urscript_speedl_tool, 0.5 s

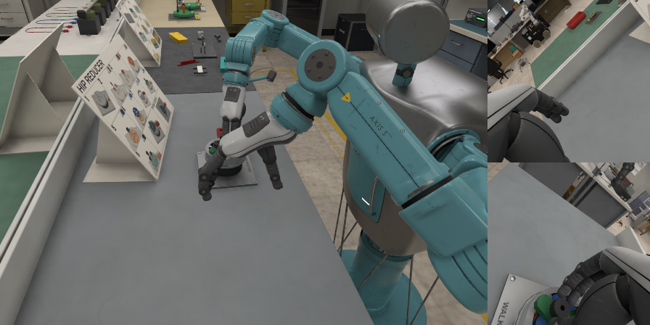R -12 459 736, 0 100 1, -26 0 -96, 25, tips 15 27 124, 23 66 125, 7 66 125. L 9 348 417, -1 100 0, 99 1 17, 96, tips 15 12 123, 21 -106 124, 4 -106 125. Base. Camera 1409, 2 58 81, 100 -3 0

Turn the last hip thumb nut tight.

speedl(in_tool([0.001, 0.000, 0.000, 0.00, 0.00, -2.00]), a=5) # right
rq_move(187) # right
set_thumb([0.000, 0.000, 0.000]) # right
set_index([0.000, 0.000, 0.000]) # right
set_middle([-0.001, 0.002, 0.001]) # right
speedl(in_tool([0.000, 0.000, 0.000, 0.00, 0.00, 0.00]), a=5) # left
rq_move(0) # left
set_thumb([0.000, 0.000, 0.000]) # left
set_index([0.000, 0.000, 0.000]) # left
set_middle([0.000, 0.000, 0.000]) # left
set_base([0.000, 0.000, 0.000])
